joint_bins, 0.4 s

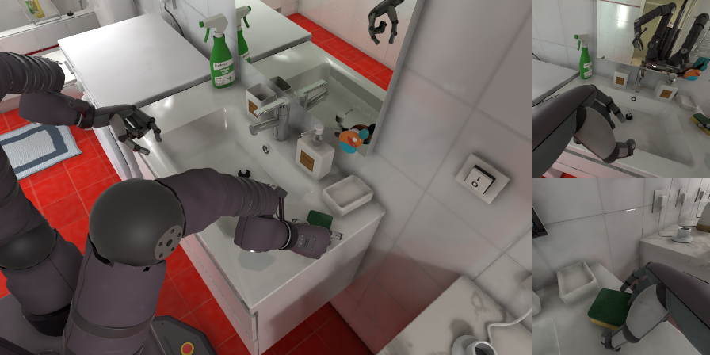R joints -45 41 -29 112 77 -29 4, 636 -65 128, 53 36 -77, 55 -83 -1, 53, tips 15 -6 140, 15 89 141, 7 35 80, -9 32 70, -22 32 62. L joints -80 34 -138 134 79 64 -56, 387 315 272, 35 -61 -71, -86 -50 0, 19, tips 15 -17 139, 15 -66 141, 7 -35 79, -9 -32 70, -23 -32 63. Torso joints 454. Camera 242 -373 919, 38 51 -77, 81 -59 1

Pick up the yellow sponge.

128 128 128 128 128 128 128 76 128 139 128 128 117 128 128 128 128 128 128 128 128 128 128 128 128 128 128 128 128 128 41 128 128 128 128 128 128 128 128 128 128 128 128 128 128 128 128
